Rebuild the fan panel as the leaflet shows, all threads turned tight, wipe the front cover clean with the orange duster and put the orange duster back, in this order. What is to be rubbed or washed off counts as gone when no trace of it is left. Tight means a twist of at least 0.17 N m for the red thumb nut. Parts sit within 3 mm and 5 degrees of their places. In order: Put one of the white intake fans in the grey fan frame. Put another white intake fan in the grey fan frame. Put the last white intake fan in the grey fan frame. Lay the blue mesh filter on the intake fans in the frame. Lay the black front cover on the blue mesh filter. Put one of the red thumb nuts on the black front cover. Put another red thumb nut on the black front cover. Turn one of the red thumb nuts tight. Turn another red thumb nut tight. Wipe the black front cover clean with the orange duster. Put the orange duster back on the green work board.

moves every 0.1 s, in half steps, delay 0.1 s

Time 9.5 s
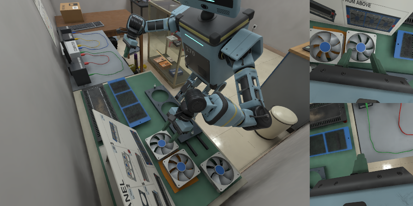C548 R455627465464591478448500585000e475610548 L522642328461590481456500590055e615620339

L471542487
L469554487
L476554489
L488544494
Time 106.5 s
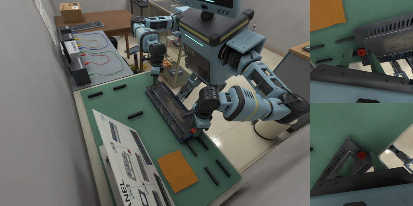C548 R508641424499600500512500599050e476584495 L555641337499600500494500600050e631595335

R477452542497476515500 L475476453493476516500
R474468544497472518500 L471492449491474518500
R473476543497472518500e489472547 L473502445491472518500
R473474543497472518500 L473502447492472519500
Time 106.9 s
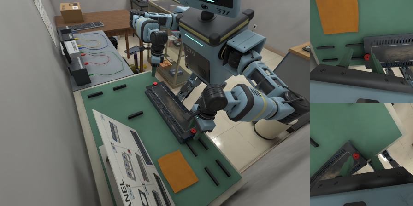C548 R503632432489599496495503600050e474579502 L550637328489599494478503597050e631595335

R474474544498472517500 L473500447492474519500
R474476544497472515500 L474500446493474516500
R474474544495474517500 L474500446493472516500
R474474544497474518500 L474500449491472518500
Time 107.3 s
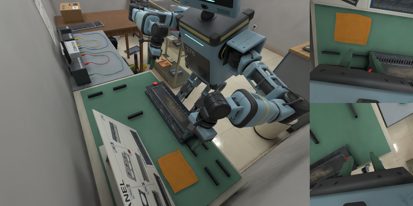C548 R497627441477597490473504596050e472574514 L544637316478596486457504590050e631596335

R476476543497472518500 L474500449491474518500e494500499
R476476540497474515500 L475498448491474518500e494500499
R479478535499478514500 L479498455493478516500e494502499
R484486528499484511500 L485502469496484511500e494504499
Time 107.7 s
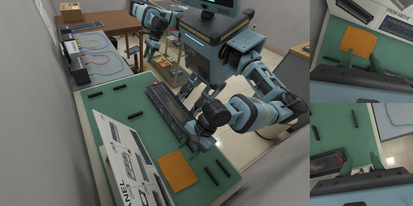C548 R492621451468593481454502589050e471572529 L538636305469592474439502579050e629596335

R491492515498490507500 L490500482497490505500e497500500
hold
hold
hold
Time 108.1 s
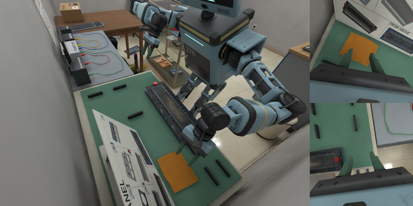C548 R490619455464590477446500584050e472571535 L536637300467589470433500574050e628596335

L496522495
L491546492
R500500500 L487568490
L486578489
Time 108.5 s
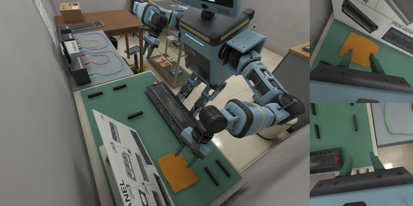C548 R490619455464590477446500584050e472571535 L535642299467589470433500574050e627598335

L487576490
L491562492
L496546495
L499530498
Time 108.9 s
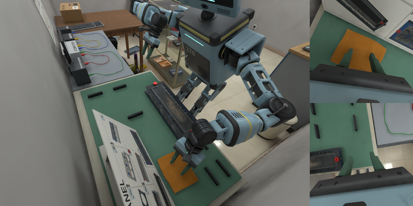C548 R490619455464591477446500584050e472571535 L532657297467589470433500574050e623603335

L500514500
hold
hold
L500510500502500499490
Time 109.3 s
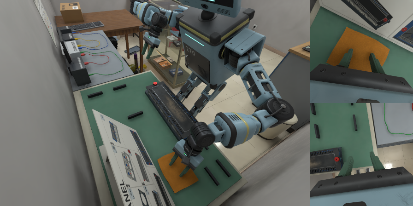C548 R490619455464590477446500584050e472571535 L532660297467589469432500574050e623604335

L500508500502500499490
L502508499500500497490
L502508499499500498490
L502508499500500500490
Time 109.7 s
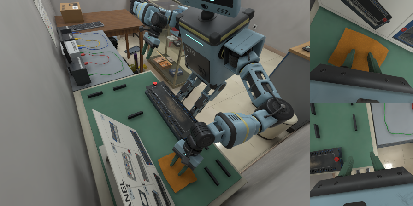C548 R490619455464591477446500584050e472571535 L531660297466589470433500574033e623604335

L502508499502500499490
L503508497500500497490
L502508499500500497490
L503508500502500499490
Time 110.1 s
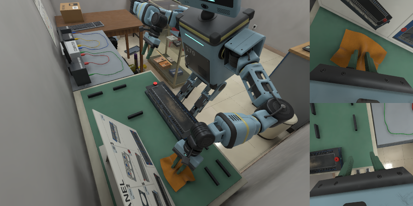C548 R490619455464591477446500584050e472571535 L532660297466589470433500574016e623604335

L503508500500500500492
L503508500499500498494
L501508502500500497500
hold
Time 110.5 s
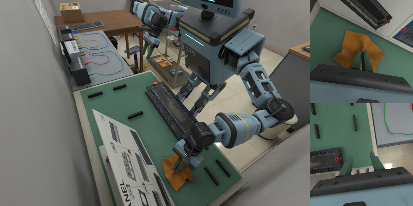C548 R490619455464590477446500584050e472571535 L532660297466589469433500574007e623604335

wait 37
L500504500
L500480500
L500450500
L500418500500500500490
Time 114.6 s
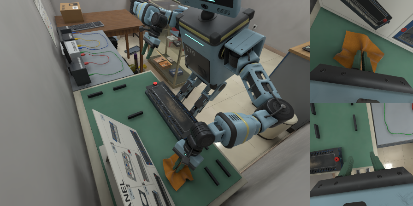C548 R490619455464591477446500584050e472571535 L532659297467589470433500574006e623604335

L503400503
L504396515
L507404531502502499500
L514422555502506499500
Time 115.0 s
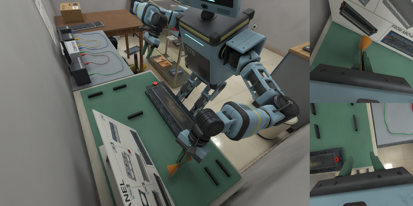C548 R490619455464590477446500584050e472571535 L532636299467589470433500574005e624597334

L522446580502508499500
L527472594502508499500
L529490603502508499500
L528500604502508499500
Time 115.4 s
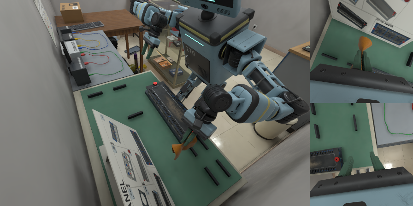C548 R490619455464591477446500584050e472571535 L537626314466590472437500577005e630594335

L528502604503508500500
L529504605504510499500e522486505
L529510603503510497500
L523532582502508499500
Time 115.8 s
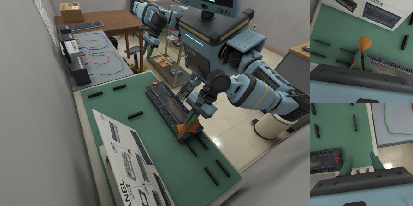C548 R490619455464591477446500584050e472571535 L543626337465590474441500581005e636592336

L514560555
L507576528502502499500
L503578510
L501564502
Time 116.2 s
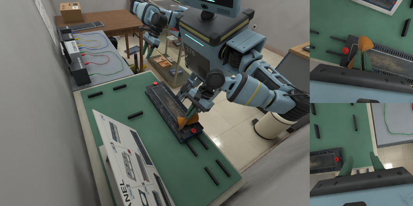C548 R490619455464591477446500584050e472572535 L547639350465591476444500583005e638595337

L500544500
L500524500
hold
hold
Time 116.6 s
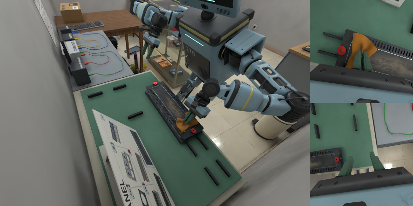C548 R490619455464590477446500584050e472571535 L547647350465590476444500583005e638596337

L488504520
L474504544500502500500
L461502566500506500500e429526488
L454502579502510499500
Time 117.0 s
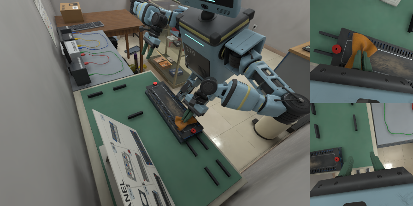C548 R490619455464590477446500584050e472572535 L544647354464590476444500583005e634598336

L450502584502510499500
L450502584500510500500
L450502584500510500500
L450502584500510500500e395526516
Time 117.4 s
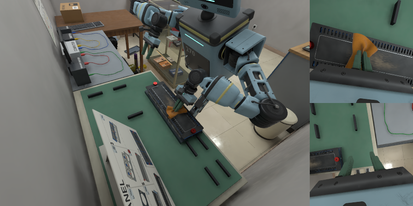C548 R490619455464591477446500584050e472572535 L533647373463590479451500587005e608607336

L451502586500510500500e394520522
L450502584500510500500
L450502584500510500500
L452502583500510500500
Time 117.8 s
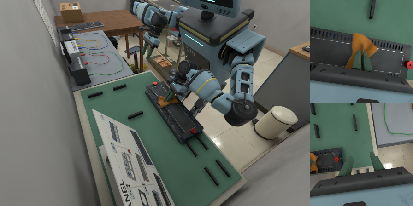C548 R490619455464591477446500584050e472572535 L522647392462590482457500590005e585612342

L460502571500508500500
L471502550502506499500
L495502509
L518502468
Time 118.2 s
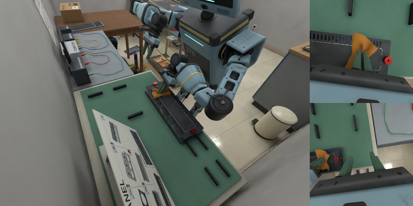C548 R490619455464591477446500584050e472572535 L515647404461591484462500592005e575614348

L535502435500498500500e572484459
L545502419500492500500e590480455
L547502415500490500500e599482460
L547502415500492500500e603482468
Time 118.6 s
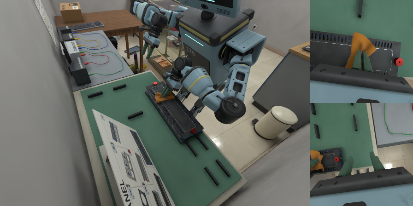C548 R490619455464591477446500584050e472572535 L522647390461590483458499591005e593610339

L549502414499492498500e604476472
L549504414499490498500e602470479
L547502412500490500500
L547502412502490499500
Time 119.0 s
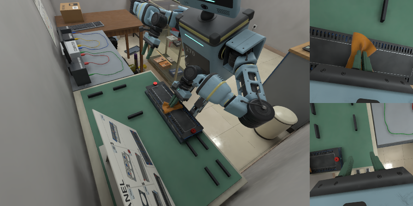C548 R490619455464591477446500584050e472572535 L531647375462590480453500588005e609606335

L547504412500490497500
L547504415499492498500
L540502429500492500500
L531502449500494500500
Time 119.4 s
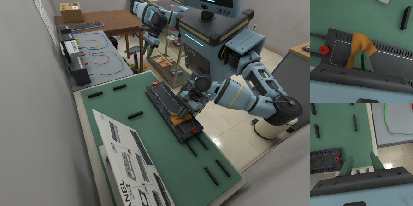C548 R490619455464590477446500584050e472572535 L541647356464590478448500585005e630599336

L508504488499496498500
L485502533
L468502565500504500500
L459502580500508500500e418528492
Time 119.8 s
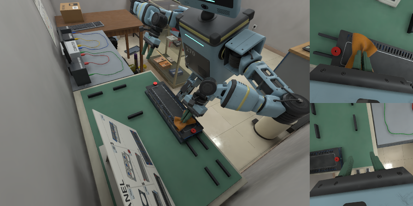C548 R490619455464590477446500584050e472572535 L543647353464590476445500583005e633598336

L457502587502510499500
L457502589502510499500
L457502589500510500500
L457502589500510500500
